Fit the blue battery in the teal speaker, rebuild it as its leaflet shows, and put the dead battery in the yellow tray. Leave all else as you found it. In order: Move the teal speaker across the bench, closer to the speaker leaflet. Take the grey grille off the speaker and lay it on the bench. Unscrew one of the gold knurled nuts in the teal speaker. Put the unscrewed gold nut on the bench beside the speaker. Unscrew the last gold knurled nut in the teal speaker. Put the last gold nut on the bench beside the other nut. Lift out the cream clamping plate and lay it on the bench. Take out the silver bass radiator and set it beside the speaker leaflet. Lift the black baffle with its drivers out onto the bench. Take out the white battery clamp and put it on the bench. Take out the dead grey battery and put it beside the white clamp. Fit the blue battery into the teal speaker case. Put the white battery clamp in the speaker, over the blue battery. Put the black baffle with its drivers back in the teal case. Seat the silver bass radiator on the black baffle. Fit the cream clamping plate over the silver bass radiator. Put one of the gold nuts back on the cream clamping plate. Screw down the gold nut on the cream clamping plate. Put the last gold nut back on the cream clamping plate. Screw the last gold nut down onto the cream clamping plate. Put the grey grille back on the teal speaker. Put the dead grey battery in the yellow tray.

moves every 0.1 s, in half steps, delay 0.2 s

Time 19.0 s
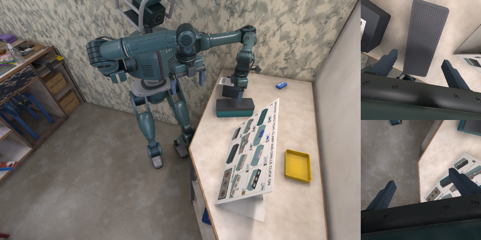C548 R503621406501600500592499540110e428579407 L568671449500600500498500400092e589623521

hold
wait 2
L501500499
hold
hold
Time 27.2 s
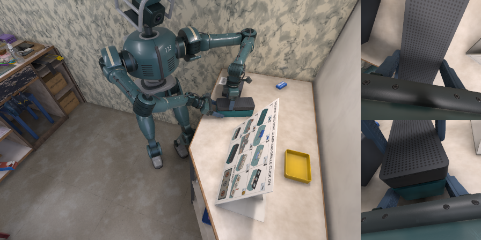C548 R552699449589545499498500400080e455639405 L560685449500600500498500400079e589626518

R500502503 L500484500
L500490500
hold
hold
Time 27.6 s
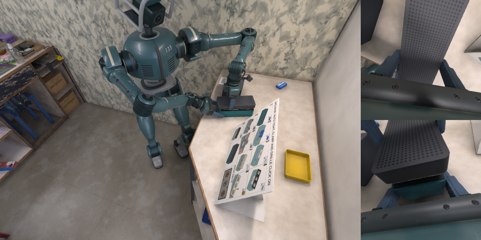C548 R552699449589545498498500400080e455639405 L560683449500600500498500400079e589625519

L500492500
L504480499
L523458489500504500500
L547440480500506500500
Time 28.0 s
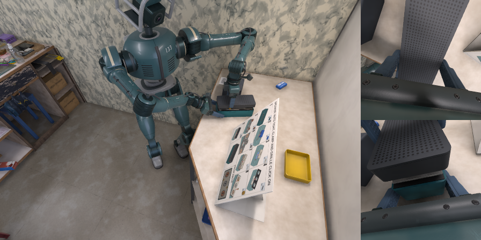C548 R552699449589545498498500400080e455639405 L561679449500600500497500400079e589625519

L575448477500508500500
L601466481500510500500
L613484491499510499500e497492508
L616496502499508499500
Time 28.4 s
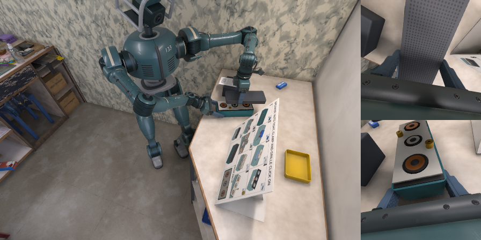C548 R552699449589545498498500400080e455639405 L579670444499600500491500400079e589623519

L616508516499508499500
L614520526500508497500
L610530536500510497500
L604538544499510499500
